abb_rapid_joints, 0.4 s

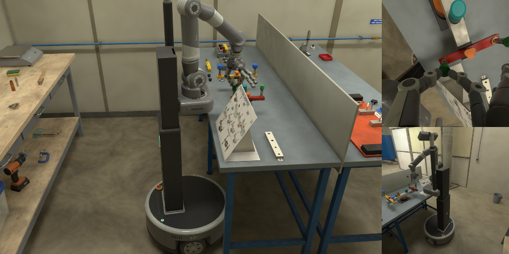R joints -17 -9 7 139 -14 58 39, 339 124 232, 1 0 -100, 85 -53 1, 13, tips 0 -20 176, 30 124 157, 0 16 178, -30 124 157. Torso joints 807. Base. Camera -217 -1758 1078, 12 85 -51, 99 -15 -1
MoveAbsJ [-17.1,-9.2,6.5,139.1,-14.3,58.0,38.9], vmax, fine, tool0;
g_MoveTo 13.0;
Set_thumb [0.0,-20.1,176.2];
Set_index [30.3,124.0,157.3];
Set_middle [0.0,16.1,178.1];
Set_ring [-30.3,124.2,157.0];
Set_torso [807.1];
Set_base [0.0,0.0,0.0];

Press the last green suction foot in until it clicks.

MoveAbsJ [-17.0,-8.2,6.6,139.8,-13.7,56.3,39.4], vmax, fine, tool0;
g_MoveTo 0.0;
Set_thumb [0.0,-11.0,176.1];
Set_index [30.3,124.3,157.0];
Set_middle [0.0,16.6,178.9];
Set_ring [-30.3,124.3,156.8];
Set_torso [806.1];
